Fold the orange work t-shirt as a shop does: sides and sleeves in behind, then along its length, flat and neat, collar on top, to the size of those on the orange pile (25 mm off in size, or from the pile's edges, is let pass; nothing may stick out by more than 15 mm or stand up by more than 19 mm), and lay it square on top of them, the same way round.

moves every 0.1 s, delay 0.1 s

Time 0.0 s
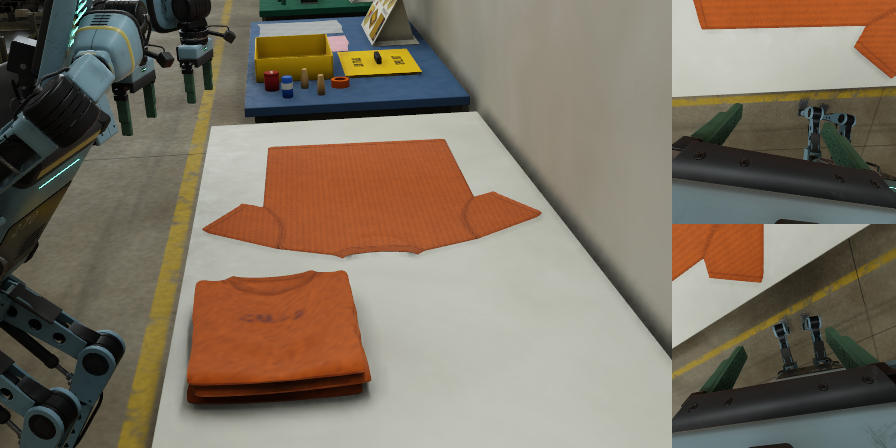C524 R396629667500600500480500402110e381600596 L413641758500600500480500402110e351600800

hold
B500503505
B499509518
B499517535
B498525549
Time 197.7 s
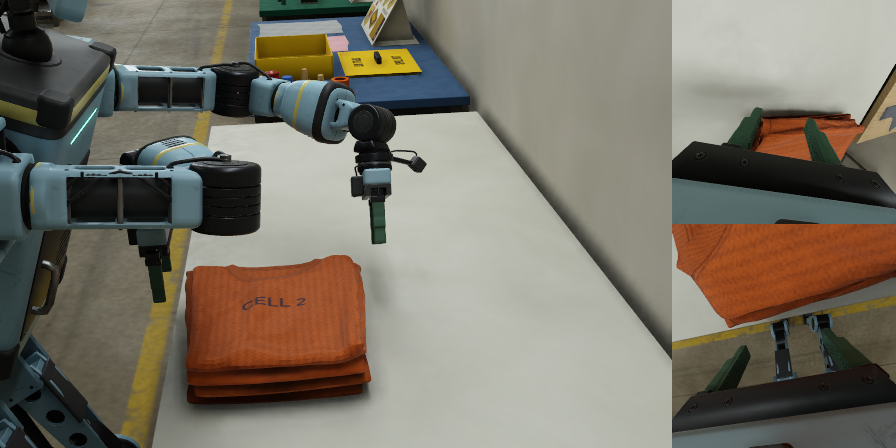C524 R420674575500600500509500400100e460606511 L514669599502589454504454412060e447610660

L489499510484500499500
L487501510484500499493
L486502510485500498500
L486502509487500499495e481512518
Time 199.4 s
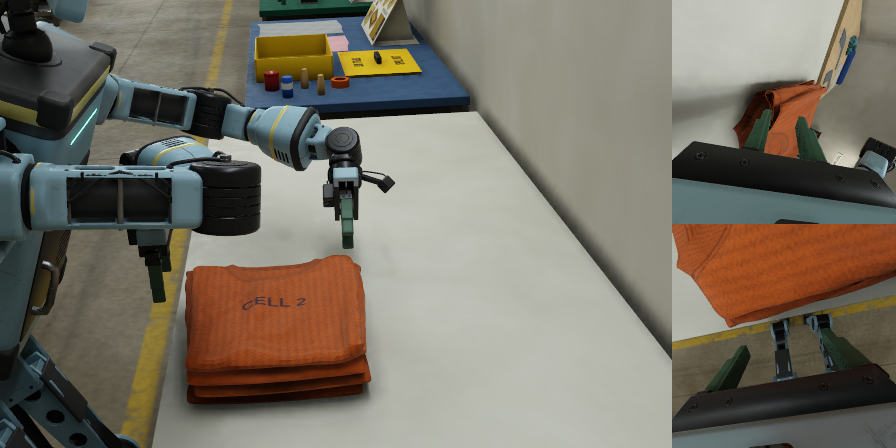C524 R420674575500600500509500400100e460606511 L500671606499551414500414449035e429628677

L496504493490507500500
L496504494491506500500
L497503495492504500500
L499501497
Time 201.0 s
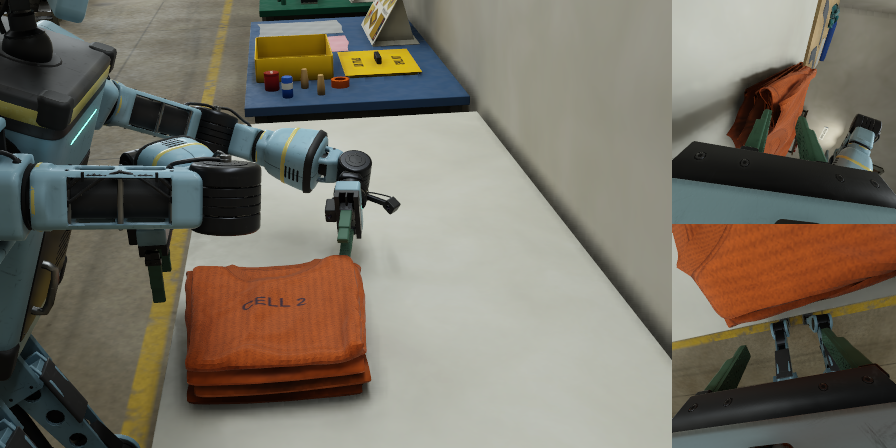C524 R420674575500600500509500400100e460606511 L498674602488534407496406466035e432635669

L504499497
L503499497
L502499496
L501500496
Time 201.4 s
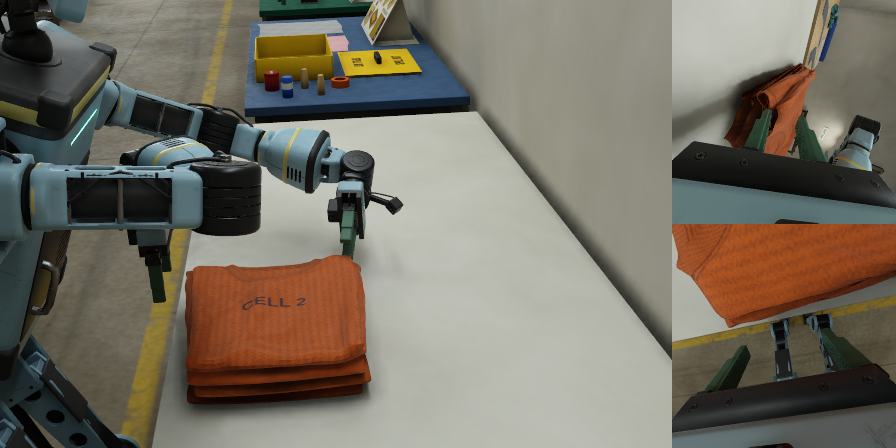C524 R420674575500600500509500400100e460606511 L499673601488534407496406466035e433635667

L501500496
L500500496
L500500495
L500501496
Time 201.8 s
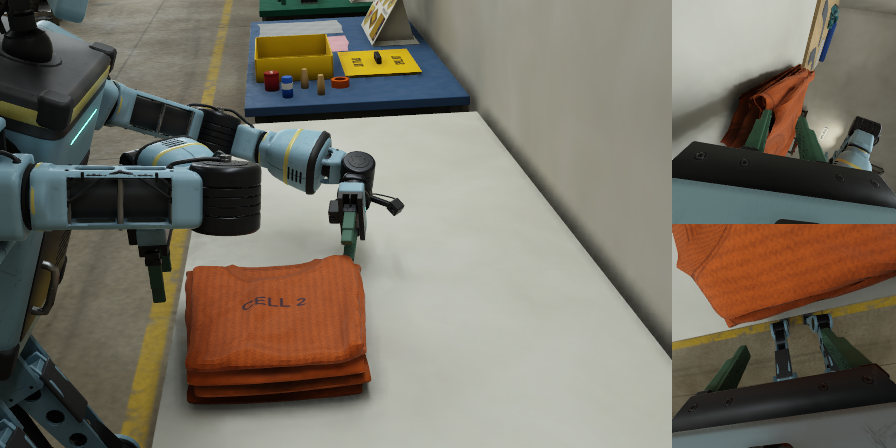C524 R420674575500600500509500400100e460606511 L500673599488534407496406466035e433635666

hold
hold
L500500500
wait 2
L499498500
L499496501
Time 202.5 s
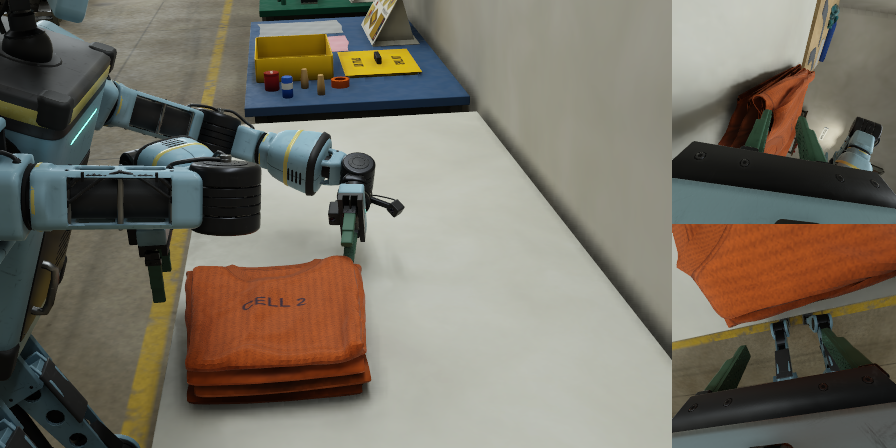C524 R420674575500600500509500400100e460606511 L500673598488534407496406466035e434635666

L499496501
L499496500
L499497498e500496503
L499499498
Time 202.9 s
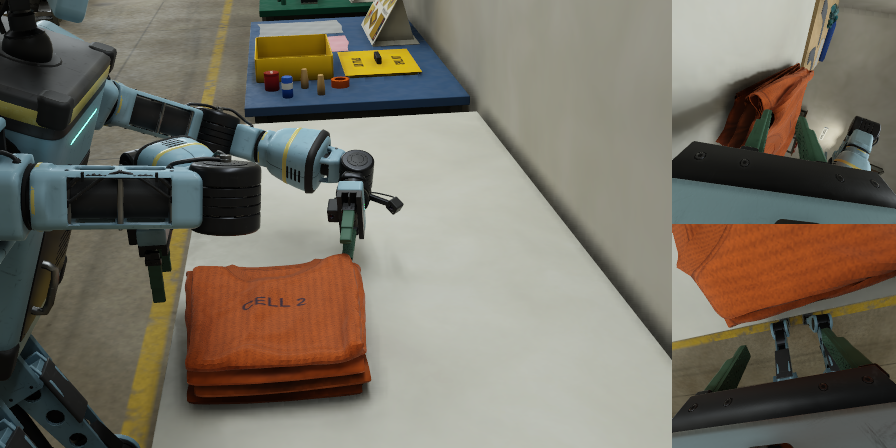C524 R420674575500600500509500400100e460606511 L499672598488534407496406466035e433635667

L499500497
L498501497
L499500498
hold
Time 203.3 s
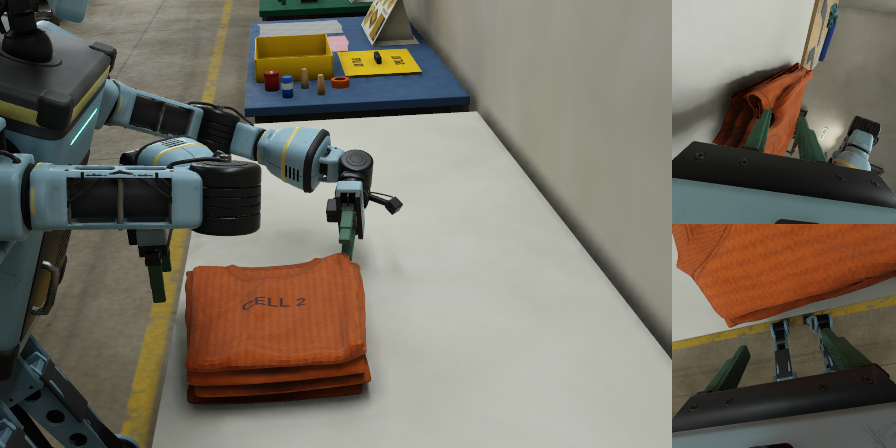C524 R420674575500600500509500400100e460606511 L499672597488534407496406466035e433634667

hold
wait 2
L499503499
L498506499
L497505499
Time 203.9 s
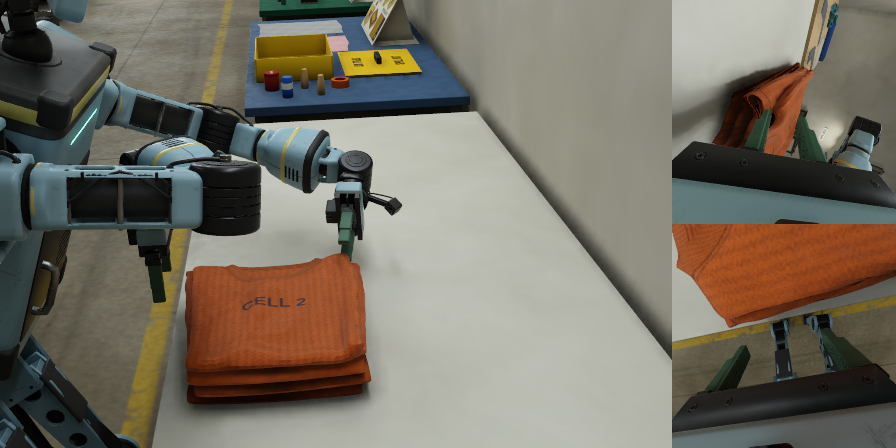C524 R420674575500600500509500400100e460606511 L498672597488534407496406466035e433634667

L496501499
L495500500
L495500500
L495500499
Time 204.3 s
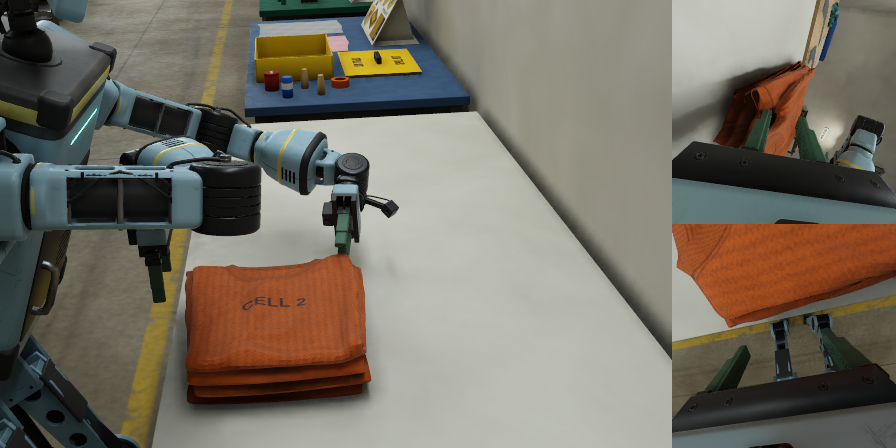C524 R420674575500600500509500400100e460606511 L497673597488534407496406466035e432635668

L495500499
L495500499
L495500500
hold
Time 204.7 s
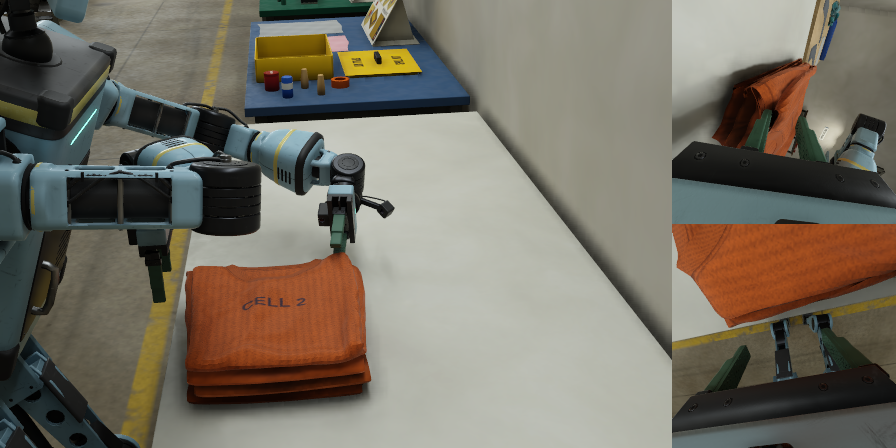C524 R420674575500600500509500400100e460606511 L494673596488534407496406466035e430635670

L499500500
hold
hold
L498501499
L496502498
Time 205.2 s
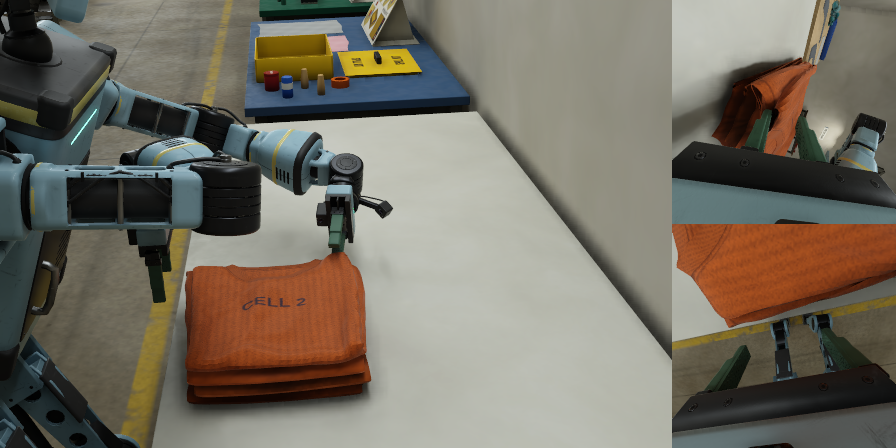C524 R420674575500600500509500400100e460606511 L494673596488534407496406466035e429635671

L495501499
L495501499
L495501500
L494500500
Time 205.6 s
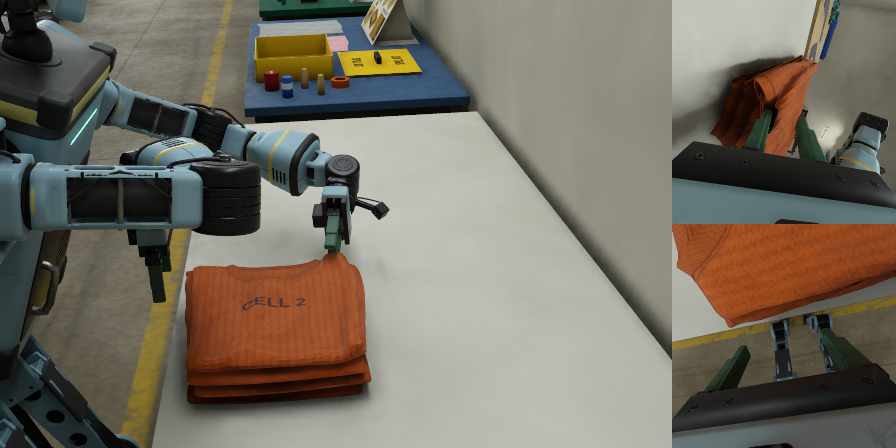C524 R420674575500600500509500400100e460606511 L492673596488534407496406466034e428636672

L494500499
L495500499
L495500499
L495500499
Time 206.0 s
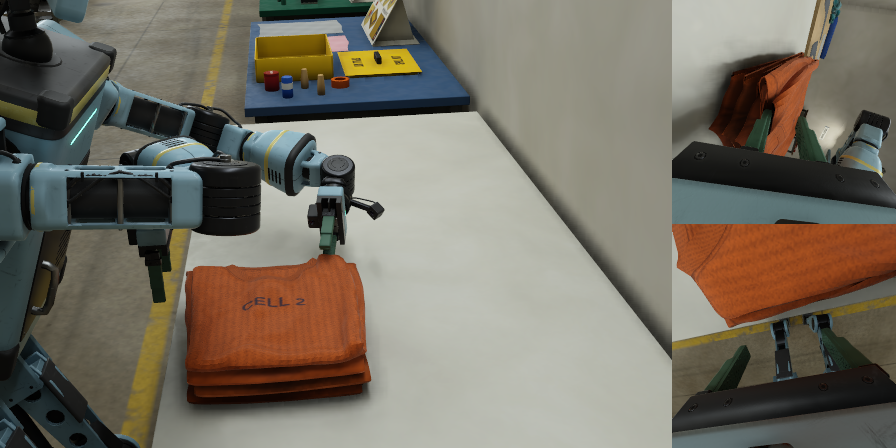C524 R420674575500600500509500400100e460606511 L490673596488534407496406466035e426636674

hold
hold
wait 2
L497501500
L495501500
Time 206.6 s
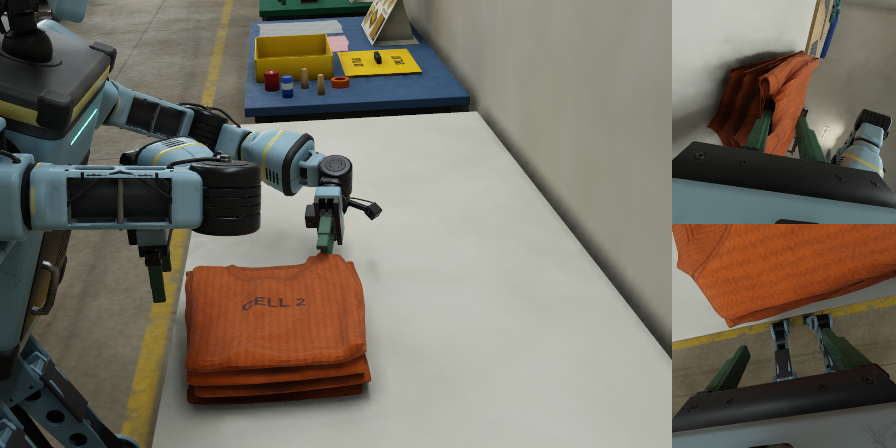C524 R420674575500600500509500400100e460606511 L489673595488534407496406466035e426636674

L494500500
L493500499
L494500499
L494500499
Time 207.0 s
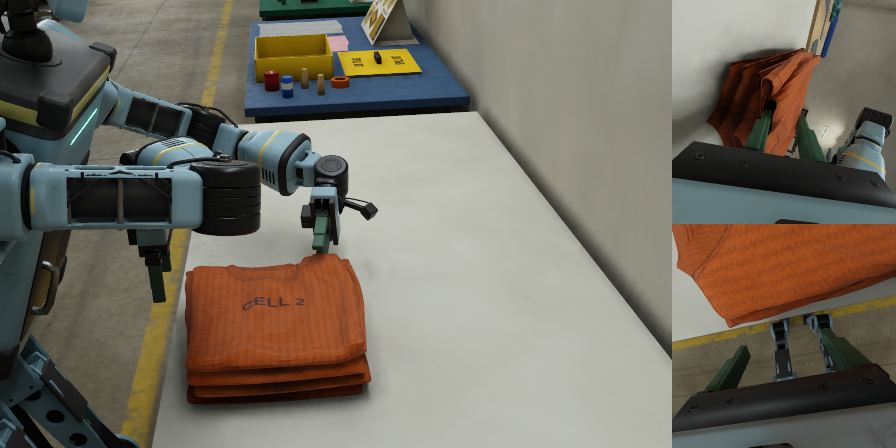C524 R420674575500600500509500400100e460606511 L486673595488534407496406466035e424636676

L494500499
L494500499e498497504
hold
L499500500
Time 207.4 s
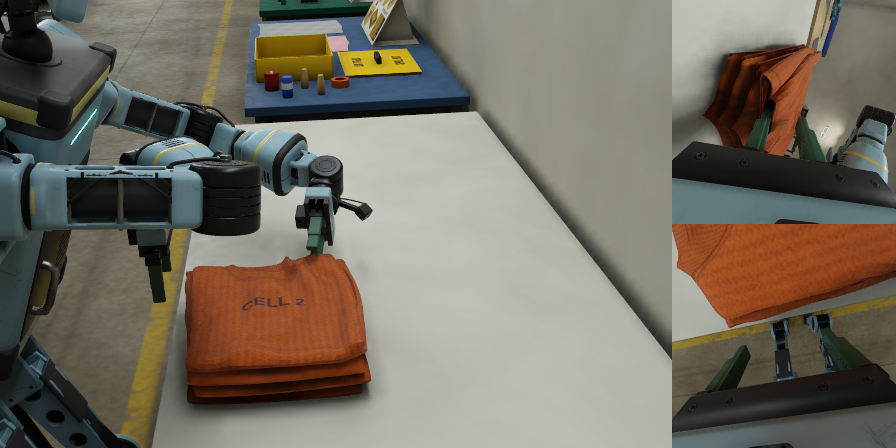C524 R420674575500600500509500400100e460606511 L484673595488534407496406466035e422636678

hold
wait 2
L500499501
L500498503
L500498504
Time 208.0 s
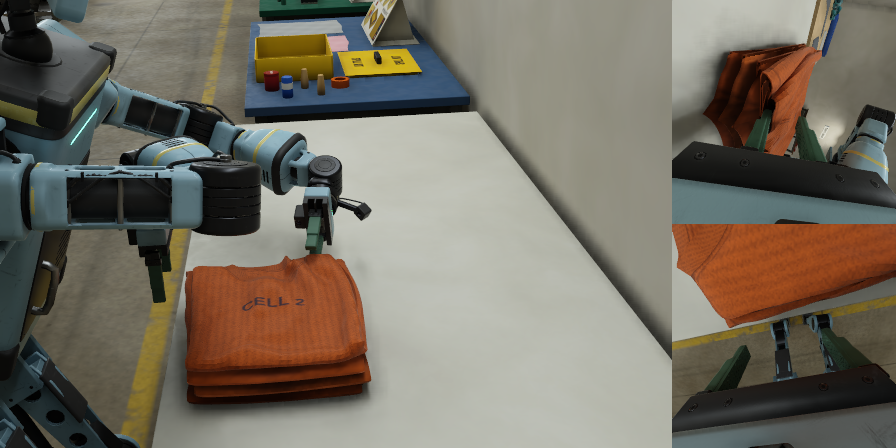C524 R420674575500600500509500400100e460606511 L484673595488534407496406466035e422636678

L499499505
L499499506
L499499506
L500500505
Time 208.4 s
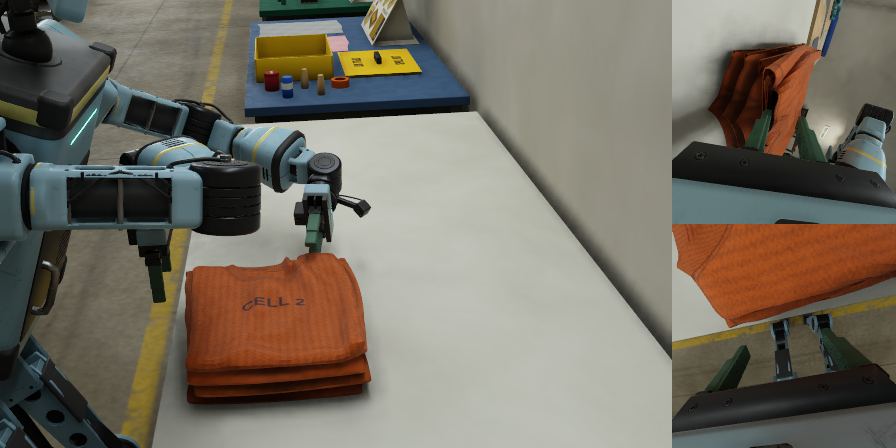C524 R420674575500600500509500400100e460606511 L483672598488534407496406466035e422635679

L500500505
L503499504
L506498502
L507497501
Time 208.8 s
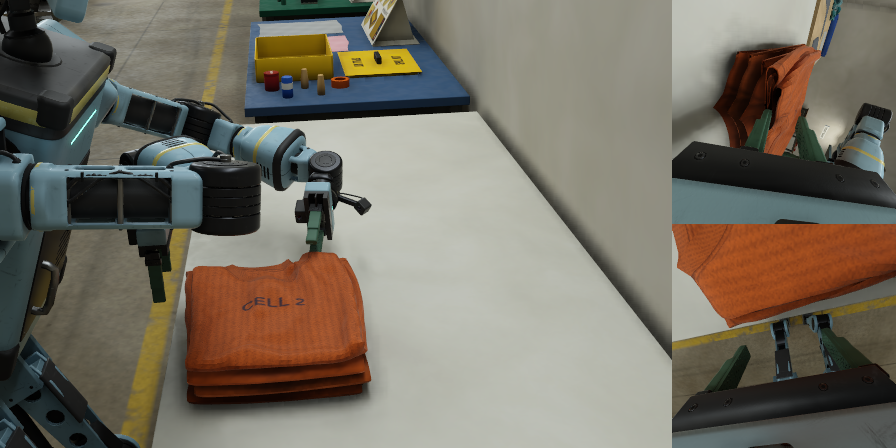C524 R420674575500600500509500400100e460606511 L484672599488534407496406466035e421635679

L507497501
L507498501
L507498501
L507499501
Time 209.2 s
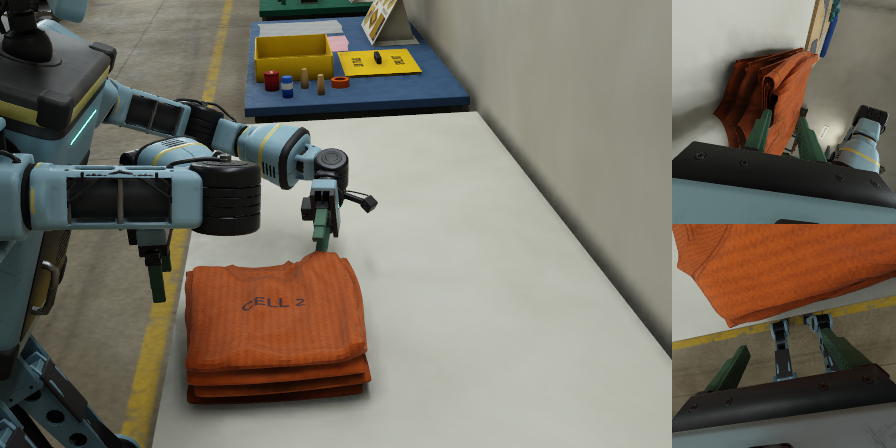C524 R420674575500600500509500400100e460606511 L487671600488534407496406466035e423634678

L507500501
L507500500
L507499500
L507500500
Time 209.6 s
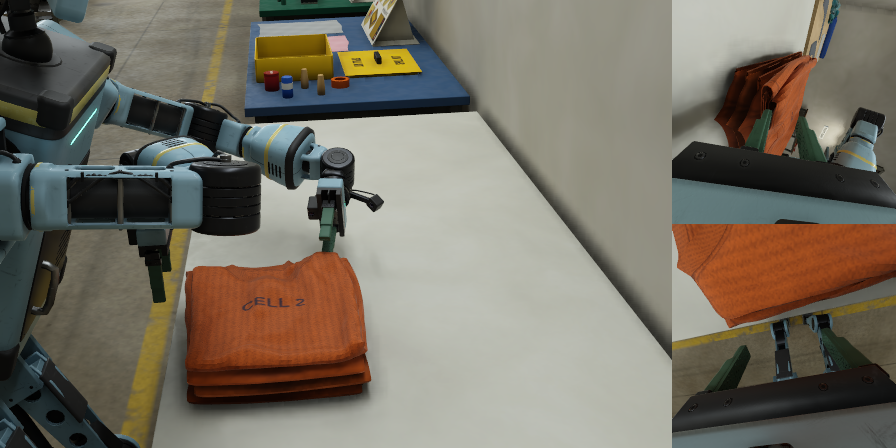C524 R420674575500600500509500400100e460606511 L490671600488534407496406466035e425634676

L506500500
L504500500
hold
hold
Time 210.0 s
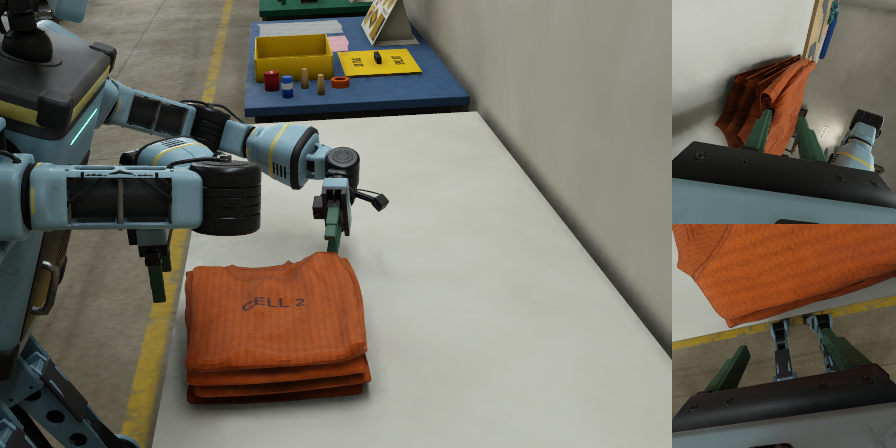C524 R420674575500600500509500400100e460606511 L492671600488534407496406466035e427634674

hold
L498504499
L496507498
L493506497
L492502498
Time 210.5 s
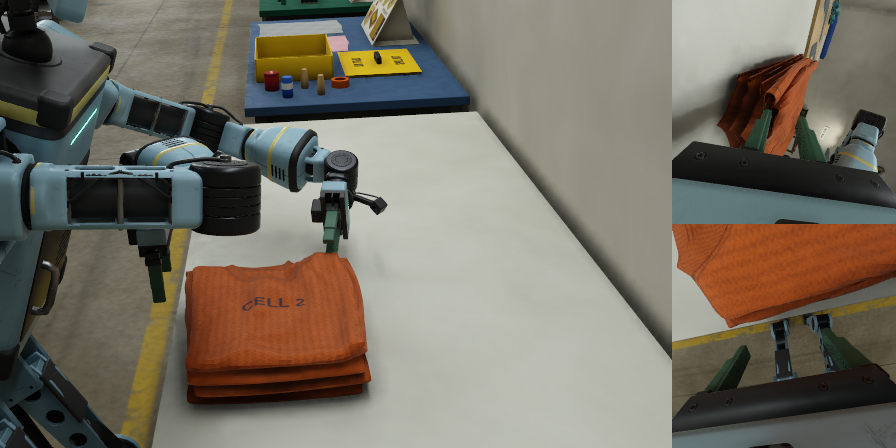C524 R420674575500600500509500400100e460606511 L491673599488534407496406466035e427635674

L491500499
L491500499
L491500499e495497507
L492500499
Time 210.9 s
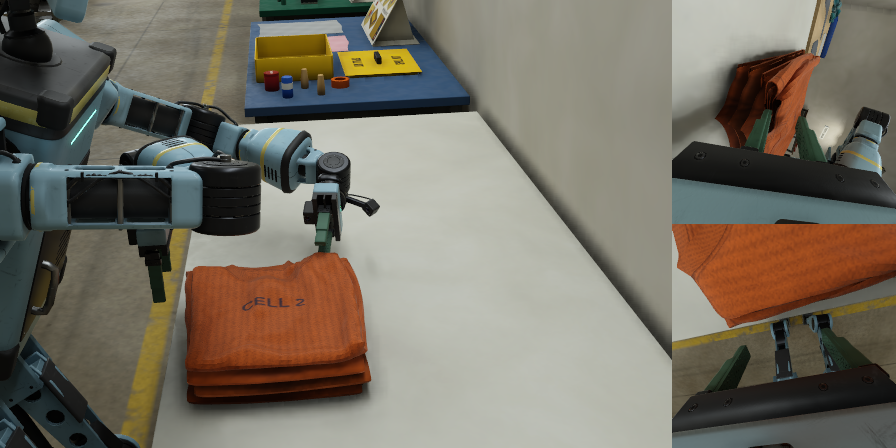C524 R420674575500600500509500400100e460606511 L487673599488534407496406466035e424636676

hold
L498500500
hold
L500500500500500500497
hold
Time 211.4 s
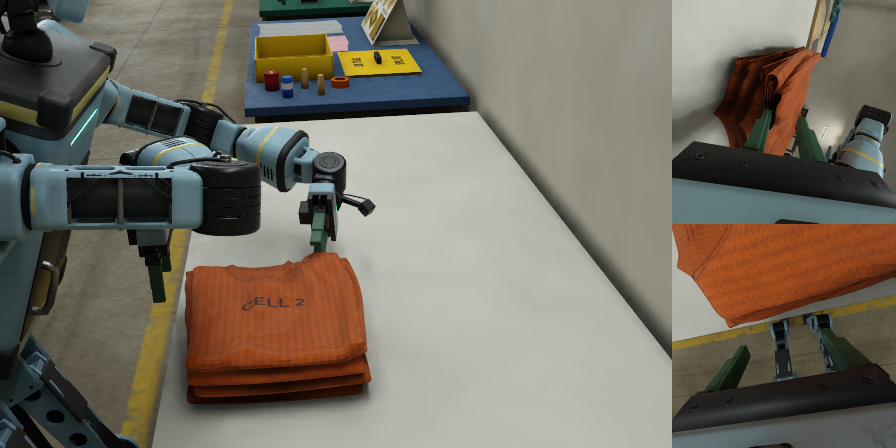C524 R420674575500600500509500400100e460606511 L486673599488534407496406466035e423635678

L500500500500500500497
hold
L500500500500500500497
hold
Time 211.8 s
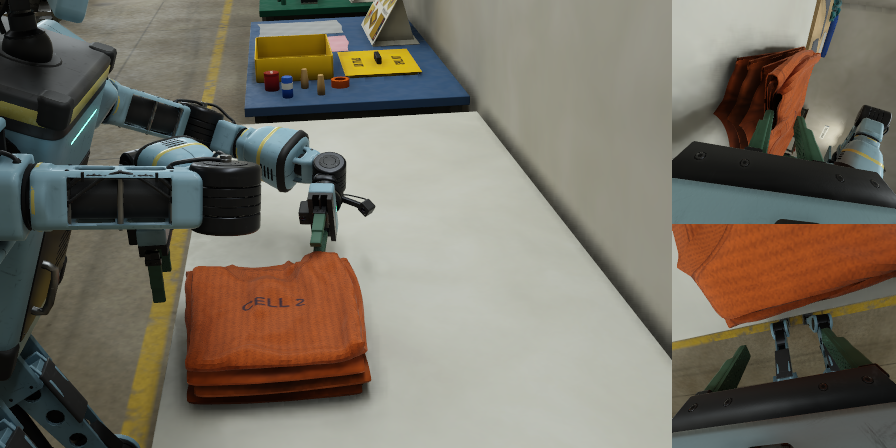C524 R420674575500600500509500400100e460606511 L486673599488534407496406466029e423635678

L500500500500500500497
hold
L500500500500500500497
hold
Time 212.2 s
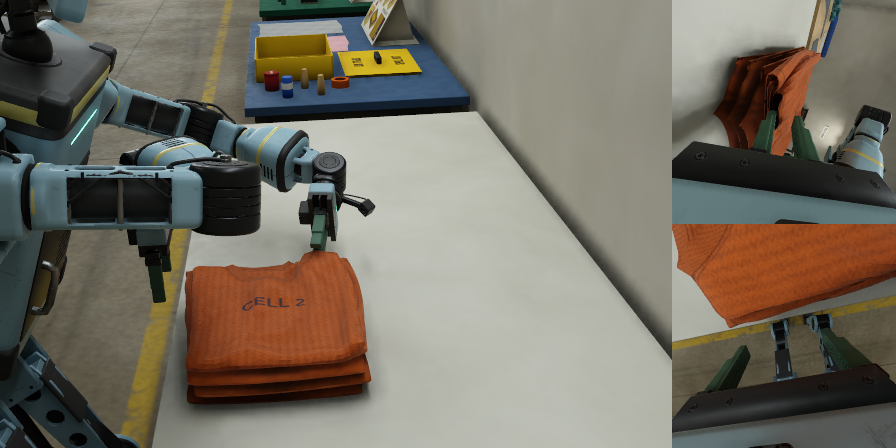C524 R420674575500600500509500400100e460606511 L486673599488534407496406466023e423635678

L500500500500500500497
hold
L500500500500500500497
hold
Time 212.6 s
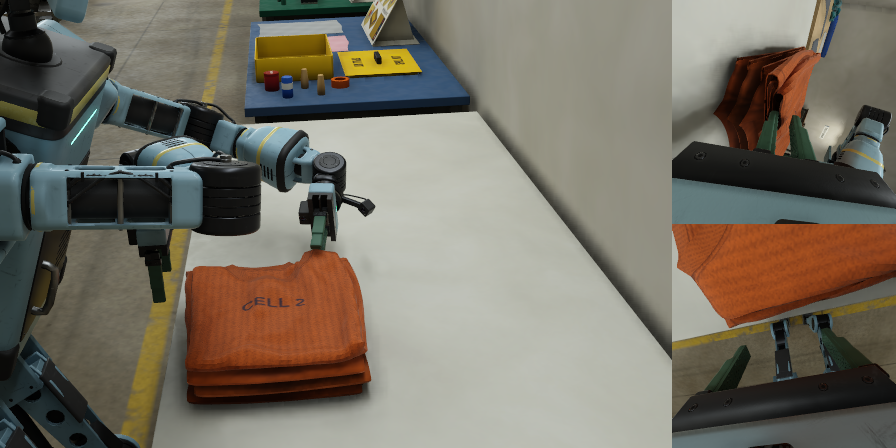C524 R420674575500600500509500400100e460606511 L486673599488534407496406466017e423635678

L500500500500500500497
hold
L500500500500500500497
hold
